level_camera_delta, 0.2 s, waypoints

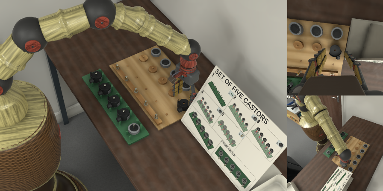R 166 1414 1167, -1 100 0, 64 1 -76, 67. Base. Camera 1491, 0 77 64, 100 1 0

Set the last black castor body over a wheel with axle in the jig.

R501507500499500499500 B501500500
